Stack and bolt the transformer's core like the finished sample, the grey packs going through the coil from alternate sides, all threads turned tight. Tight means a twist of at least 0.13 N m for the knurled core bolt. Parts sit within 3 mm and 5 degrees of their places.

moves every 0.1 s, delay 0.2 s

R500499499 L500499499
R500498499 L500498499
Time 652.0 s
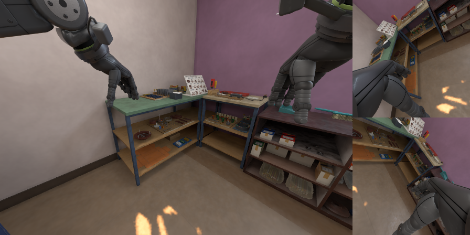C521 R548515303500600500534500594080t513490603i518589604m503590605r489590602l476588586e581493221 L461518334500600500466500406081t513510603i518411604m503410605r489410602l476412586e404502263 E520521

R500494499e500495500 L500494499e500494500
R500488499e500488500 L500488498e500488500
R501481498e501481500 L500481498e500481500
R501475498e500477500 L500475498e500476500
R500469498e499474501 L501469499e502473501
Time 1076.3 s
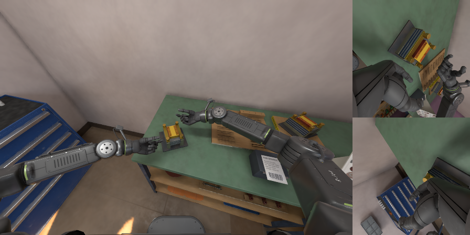C546 R501607362405472510476592532025t513513605i513564605m505537562r492534555l482532550e593585291 L479611324596475515481408465024t513486605i513435605m505463562r491467555l482467550e378579264 E500546

R490494484523503501500t500504500r500500501l500500501 L493506490522504508500t500496500
R493495487523502501500t500506499i500496499m500500499 L492506489522504509500t500499500
R496496489524501500500t500501500i499500500m499500500 L492506489522505509500t500493499i500507499m500500499r500499499l500500499
R498497491524500500500t500502500i500497500m499500500 L492506489522505509500t500498500i500502500m500500501r500499500l501500500
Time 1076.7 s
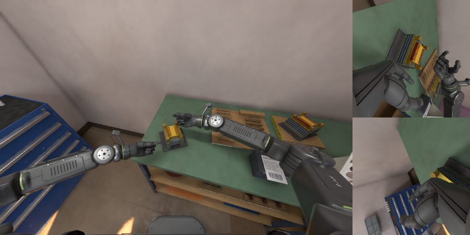C546 R496605357405469506478580556018t513517604i513559605m505536563r492534556l482533550e595588288 L477613321598480505487419442019t513483605i513439605m505464562r491467555l482467550e377581258 E500546

R501499494524499499500t500500501i500502500m500500501 L491507490521505510500t500493499i501507499m500500499l501500499
R503501497523497498500i500501500 L491507490521505510500t500501500i500497500m500500501r500500501l500500501
R506503500522496496500 L490507491521506511500
R508504502522495495500 L490508491520506511500
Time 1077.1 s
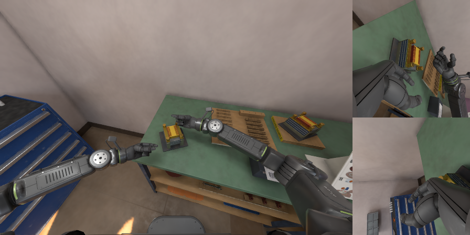C546 R495604354405469498478564574015t513519604i513558605m505536562r492534556l482533550e593598282 L474616318599490497491433426013t513479604i513443605m505464562r492466555l482467550e376584252 E500546

R508505503521494494500 L489508492520507511500
R508506505521493493500 L489508492520507511500
R508507506520492491500e489502507 L489508492520507512500
R507507507519491490500 L489508493520507512500
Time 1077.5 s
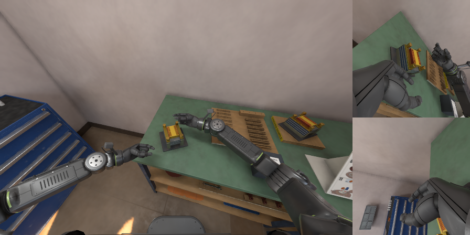C546 R498606355404478484476542588016t513519605i513560605m505536563r492534556l482533550e588605278 L470619315599506488492454412016t513481604i513440605m505464563r492466556l482467550e376585247 E500546

R507508508519490489500 L489508493519508512500
R505508508518490488500 L490508494519508512500
R505508509517489488500 L490507495519508512500
R504508509517489487500 L490507496519508513500e499499495
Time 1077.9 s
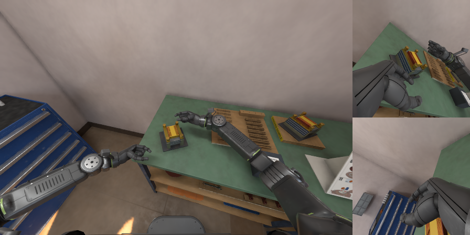C546 R500609357405495471470525592016t513519605i513560605m505536563r492534556l482533550e584606281 L466623312596523483489474404016t513481604i513440605m505464563r492466556l482467550e376586242 E500546

R503508509516489487500 L490507496519508513500e499498496
R502509509516489486500 L490507497519509513500
R500509508515489486500 L491507498518509513500
R500509508515488486500 L491507499518509513500
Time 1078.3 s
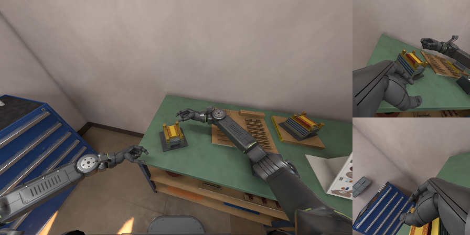C546 R501613360410515460461512591016t513519605i513560605m505536563r492534556l482533550e580603287 L462626311589541482483494402016t513481604i513440605m505464563r492466556l482467550e375586240 E500546

R499509508515488486500 L492506499518509513500
R499509508515488486500 L493506500518509513500
R498509508514488485500 L494506501518509513500
R498509507514488485500 L495506502518509513500
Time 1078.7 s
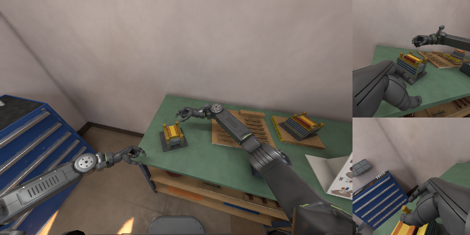C546 R502617362419534453451504587016t513519605i513560605m505536563r492534556l482533550e576598293 L459629311581556483473509404016t513481604i513440605m505464563r492466556l482467550e375586238 E500546

R497508507513488485500 L496505503518509514500
R496508506512488486500 L497504504518509514500
R497506505510489488500 L498503504518509514500
R497506504509491490500 L500503505518509514500
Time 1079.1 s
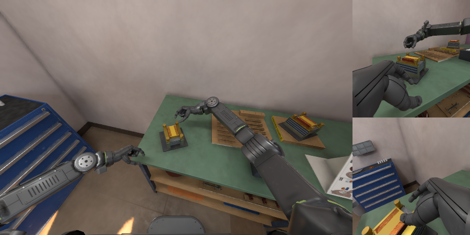C546 R501621365435557450438500579016t513519605i513560605m505536563r492534556l482533550e570592299 L456632312568572489459526412016t513481604i513440605m505464563r492466556l482467550e376587238 E500546

R498504503507494493500 L501502506518509514500
R499503501505496495500 L503502507518509514500
R500501500503497497500 L505500508517508514500
L507500508517508514500
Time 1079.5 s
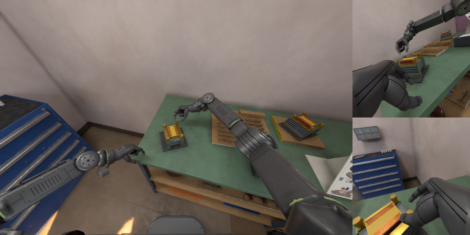C546 R500624367447568450431500572016t513519605i513560605m505536563r492534556l482533550e564587303 L456633314556583498447534422016t513481604i513440605m505464563r492466556l482467550e376587240 E500546

L508499509517508514500
L510499510517508515500
L512497511517507515500
L514496511517507516500
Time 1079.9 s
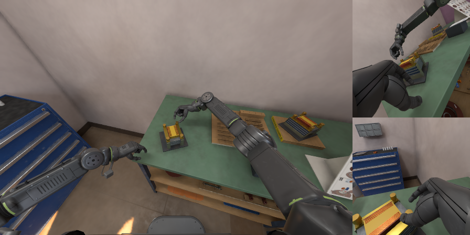C546 R500624367450571450429500570016t513519605i513560605m505536563r492534556l482533550e563586304 L457634318541590512432539438016t513481604i513440605m505464563r492466556l482467550e377588243 E500546

L516495512517507516500
L518495512517507516500
L520494513517506516500
L522493513517506517500
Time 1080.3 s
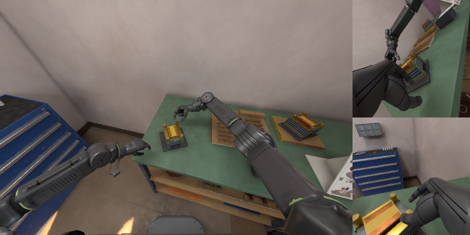C546 R500624367450571450429500571016t513519605i513560605m505536563r492534556l482533550e563586304 L461633323526593528421537452016t513481604i513440605m505464563r492466556l482467550e380593246 E500546

L525492514516505518500
L528491514516505518500
L530489514516504518500
L532489514515504518500
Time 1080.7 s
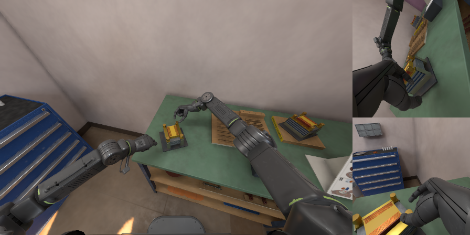C546 R500624367450571450429500571016t513519605i513560605m505536563r492534556l482533550e563586304 L468631329510589544411528464016t513481604i513440605m505464563r492466556l482467550e387601251 E500546

L533489513514503518500
L533489512513503518500
L530490511511502516500
L526491509510502514500
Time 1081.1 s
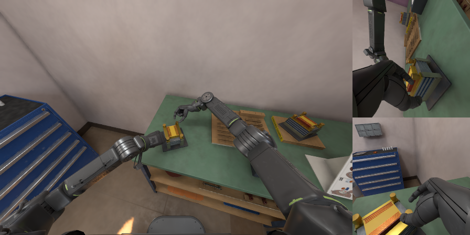C546 R500624367450571450429500571016t513519605i513560605m505536563r492534556l482533550e563586304 L477628333496582557406516471016t513481604i513440605m505464563r492466556l482467550e398610259 E500546

L520493506507501510500
L514495503505501507500
L508497501
hold
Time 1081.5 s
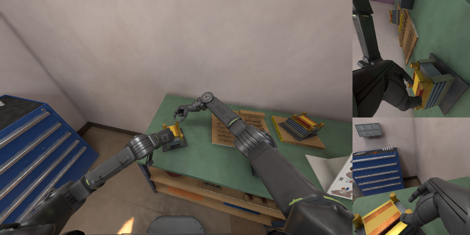C546 R500624367450571450429500571016t513519605i513560605m505536563r492534556l482533550e562586304 L486624337484572567403502474016t513481604i513440605m505464563r492466556l482467550e408613267 E500546

L501499500
hold
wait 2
R500503498 L500503499
R500507498 L500508499
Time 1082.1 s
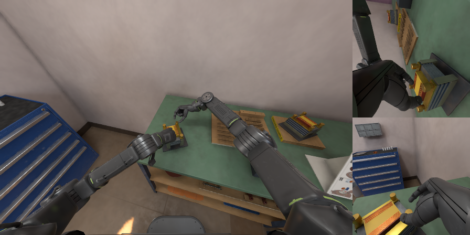C546 R500624367450571450429500571016t513519605i513560605m505536563r492534556l482533550e562586304 L487624338482571568403500475016t513481604i513440605m505464563r492466556l482467550e411614269 E500546

R500512498 L500512499
R500513499 L500514499
R499512499500500499500 L500513499501500501500
R499510499 L500512499
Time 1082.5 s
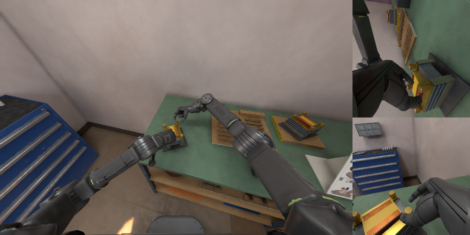C546 R500627367450570450429500571016t513519605i513560605m505536563r492534556l482533550e561587304 L487627338482571568403500474016t513481604i513440605m505464563r492466556l482467550e411614268 E500546

R500506499
L501503499500500500500
hold
hold
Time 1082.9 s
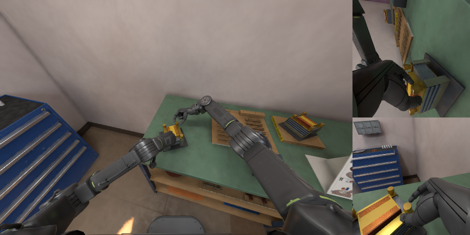C546 R500631368450571450429500571016t513519605i513560605m505536563r492534556l482533550e559587304 L487631338482570569403500474016t513481604i513440605m505464563r492466556l482467550e411615266 E500546

hold
Rt500507499i500495500 Lt500495500i500504500
hold
Ri500495500 Li500504500
Rt500504500i500495500 Lt500496500i500504500
Rt500498500i500495500 Li500504500
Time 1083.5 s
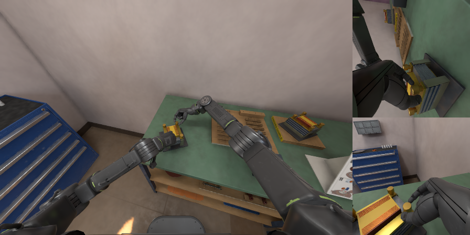C546 R500631368450571450429500571010t513524604i513556605m505536563r492534556l482533550e559587304 L487631338482570569403500474012t513477604i513443605m505464563r492466556l482467550e411615266 E500546

Ri501495500 Lt500497500i500504500
Rt500506498i501494498m500500499 Lt500502500i500504500
Rt502519494i503483493m500500498r500500498l500500498 Lt500499500i500501500
Rt503529488i505473486m500500497l501500498 Lt501488496i502511496m500500499r500500499l501500499
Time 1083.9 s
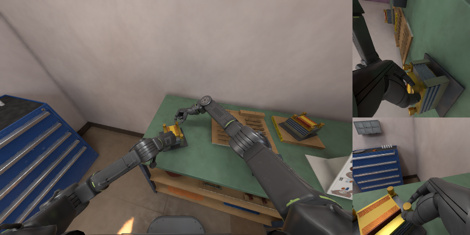C546 R500630368450571450429500571008t513524604i513553606m505536563r492534556l482533550e559587304 L487631338482570569403500474007t513475604i513447605m505464563r492466556l482467550e411615266 E500546

Rt504530486i506471484r500500497 Lt502476491i504522490m500500497r500500497l501500498
Rm500500497l501500498 Lt504469485i506529484
Rt503529486r500500498 Li505528485m500500497l501500498
R501499498500502500500m500500497r500500498l500500498 L500499498500501500500m500500497r500500498l500500498
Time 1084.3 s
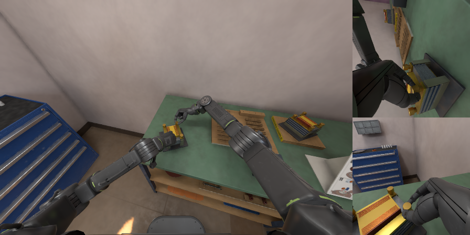C546 R500631368450571450429500571004t513527604i513551605m505537561r492534554l482533549e559587304 L487631338482570569403500474005t513474604i513449605m505464562r492466555l482467550e411615266 E500546

R501499497500505501500r500500498l500500498 L500499498500504500500r500500498
R501500497500508501500 L499499498499508500500t504471486m500500497r500500498l500500498
R502500497500509500500m500500497r500500498l500500498 L499499498499512500500
R501499497500510500500 L499499498500514500500m500500497r500500498l500499498
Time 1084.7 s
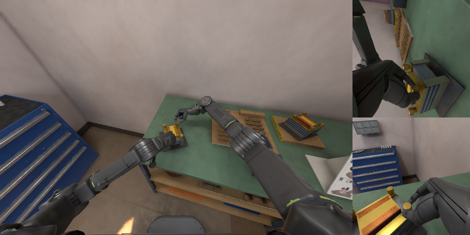C546 R500631368449571451431500572004t513527604i513551605m505537557r492533551l482533546e560588303 L487631338483570569403500476004t513473604i514449605m505463558r492466552l482467547e410615266 E500546

R501499497500511500500e521507491 L498499499500515499500
R502499497500512501500m500501498r500501498l500501499 L499499499500515499500
R502500497500513500500 L498499499500515500500m500499498r500499498l500499498
R502500497500513500500 L499499499500515500500
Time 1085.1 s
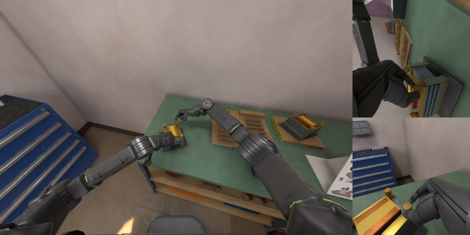C546 R500630367444571457439500579003t512528604i513551605m505537554r492533549l482533544e567592300 L487631338493571570400500490004t514472604i513449605m506463555r492466550l482466545e405611268 E500546

R501500497500513500500 L499499499500514500500
R501499497500513501500 L499499499500513500500
R501500497500512501500t506528487r500501499l500501499 L499500499500513500500t502472487r500499499
R501500497500512500500 L499499499500513500500
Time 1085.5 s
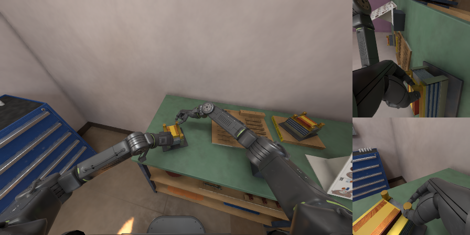C546 R500630367439571464450501587004t511528603i513551605m506538553r492534548l482534544e574593297 L487630338504571571400500506004t514472604i513449605m506462553r492465548l482465543e400604271 E500546

R501500497501512500500 L499499499500513500500
R501500497501512500500 L499499499500513500500
R501500497500512500500r499501500 L499499499500513500500
R501500497500512500500 L499499499500513500500
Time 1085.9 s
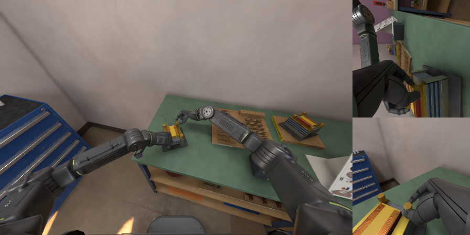C546 R500630367434571475465500593004t511528603i513551605m506538553r492535547l482535543e579594294 L487630338516571569403500522004t514472604i513449605m506462553r492465547l482465543e396599274 E500546

R501500497500512500500e509497497 L499499499500513500500
R501500497500511500500 L499499499500513500500
R501500497500509500500 L499499499499513500500
R501500498500507500500 L499499499499513500500
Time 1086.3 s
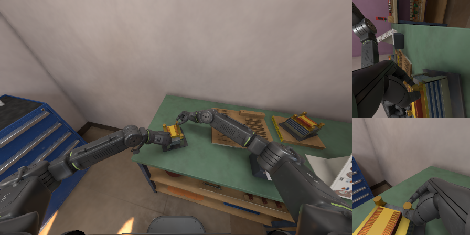C546 R500630367431571484478500598004t511528603i513552605m506538553r491536547l482535543e583594292 L487630338526570566407500537004t514472604i513448605m506462553r492465547l482465543e394594277 E500546

L499499499500513500500
L499499499500513500500t501473487i506530484r499499500
L499499499500513500500
L499499499500514500500
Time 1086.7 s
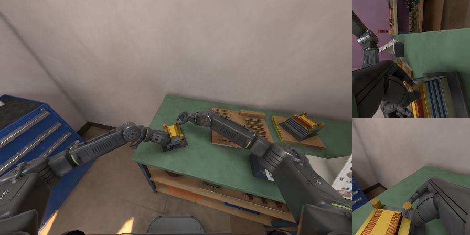C546 R500630367430571490486500599004t511528603i513552605m506538553r491536547l481535543e584594291 L487630338535571561413500550004t514472604i513448605m506462553r492465547l482465543e395592279 E500546

Rt507528487 L499499499500514500500
L499499499500515500500
L499499499500515500500
L499499499500515500500
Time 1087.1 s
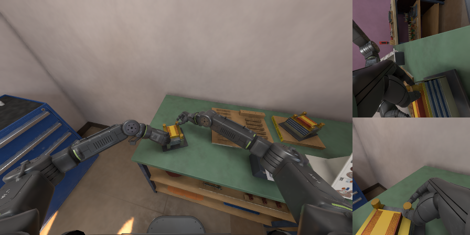C546 R500630367430571490487500599004t511528603i513551605m506538553r491536547l481535543e584594291 L486630338544571555422500563004t514471604i513448605m506462553r491464547l482465543e396593280 E500546

L499499499500516500500
L499499500500515500500
L500499500500514500500
L500499499500512500500
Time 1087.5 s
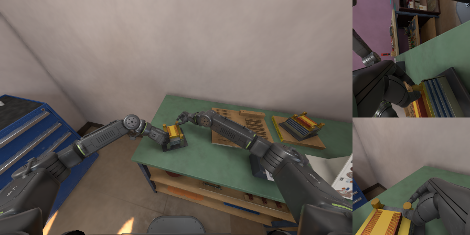C546 R500630367430571490487500599004t512528603i513551605m506538553r491536547l481535543e584594291 L486630338553571546434500575004t514471604i513448605m506462553r491464547l482465543e399593283 E500546

L500499499500510500500
L500499499500507500500t499474487i506530483
hold
hold
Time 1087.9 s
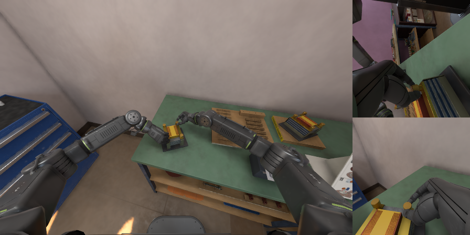C546 R500630367430571490487500599004t512528603i513551605m506538553r491536547l481535543e584594291 L486630339559570539445500584004t515471604i513448605m506462553r491464547l482465543e403593286 E500546

hold
Rt506522491i504477490 L500499498500501500500t499480492i505524489
Rt502508498i501492498 Lt499493498i501509497
Rt500499500i500501500 Lt500501500i500499500
Rt500499500 Lt500501500i500499500
Rt500498500i500501500 Lt500501500i500498500
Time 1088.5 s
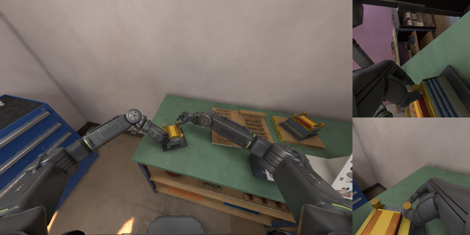C546 R500630367430571490487500599005t512528604i513553606m506538553r491536547l481535543e584594291 L486630339561570536449500586005t515472604i513447605m506462553r491464547l482465543e403593287 E500546

R500499499t500498500i500501500 Lt500501500i500498500
Rt500494500i500505499m500500501r500499501l500499501 Lt499506500i500495500m500500501r500501501l500500501
Rt501493500i500506499m500499505r500499504l500500502 Lt498507500m500501505r500500503l500500502
Rt501495501i500504500m500500505r500499503l500499503 Lm500502506r500502505l500501503
Rm500500505r500499506l501498505 Lm500501506r500501503l500501503
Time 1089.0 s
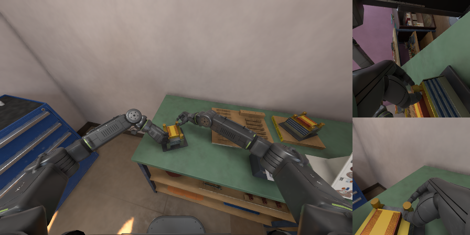C546 R500631367430571490487500599010t512524604i513556606m506538553r491536547l481535543e584594291 L486630338561570536449500586010t515475604i513444606m506462553r491464547l481465543e403593287 E500546

Ri499500500m500500505 Lt499501501m500500505r501502503
Rl500500502 Lm500500502r501501503
Rr500500502l500500501 Lm500500502l501500501
Rl500500501 Lr500500503l501501503
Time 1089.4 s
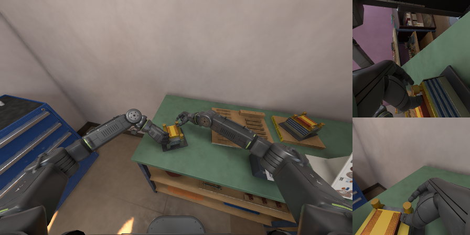C546 R500630367430571491487500599017t512519605i513560605m506537559r491534552l482533547e584594291 L486630339561570536449500586016t513481604i513441606m506464559r491466551l481466546e403593287 E500546

Lm500499501
Rl501500501
hold
R500499498500498500500 L500500498500498500500
R500499499500495500500 L500500498500494500500
R500499499500492500500 L501500498500490500500
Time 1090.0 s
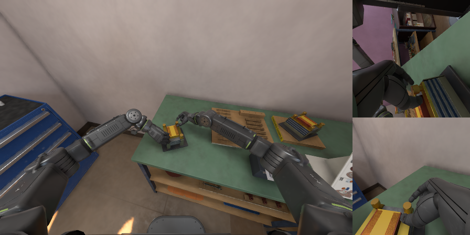C546 R500630367430571491487500599016t512519605i512560605m506537562r491534555l482533550e584594291 L486630339561570536449500586017t513481605i513440606m506463562r492467556l482467550e403593287 E500546

R500499500500489500500 L501499498500486500500
R500499500500488500500 L501499497500483500500e487497490
R500499501501487500500 L501499497500482500500
R500499500501487500500 L501500497500482500500
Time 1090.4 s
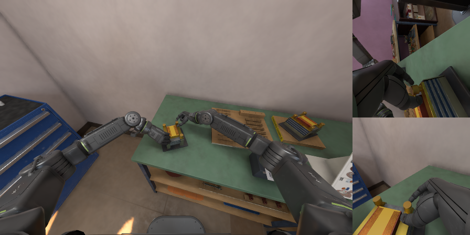C546 R500630367431571484477501597016t512519605i512560605m506537562r491534555l482533550e583593292 L486630338556571543439500580017t513481605i513440606m506463562r492467556l482467550e401594285 E500546

R499499500500486500500 L502499497500482500500
R499499500500486500500 L502499497500483500500
R499499500500486500500 L502499498500484500500
R500499500500486500500 L501499498500485500500
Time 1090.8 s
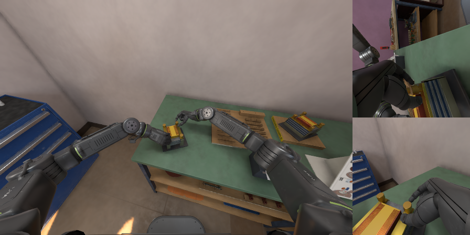C546 R500631367435571473463500593016t512519605i512560605m506537562r491534555l482533550e580593294 L486631338546571554424500565017t513481605i513440606m506463562r492467556l482467550e397593281 E500546

R499499500500486500500 L502500498500485500500
R500499500500486500500 L502500498501485500500
R499499501500486500500 L502499498501485500500
R499499500500486500500 L502499498500486500500
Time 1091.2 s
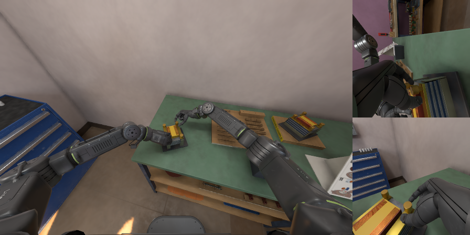C546 R500631367439571464450501586016t512519605i512560605m506537562r491534555l482533550e574593297 L487631338537571560414500552017t513481605i513440606m506463562r492467556l482467550e395592279 E500546

R499499500500487500500 L502499498500486500500
R499498500501489500500 L502499498500485500500
R500499499501491500500 L502499498500485500500
R500499499500493500500 L502499498500485500500
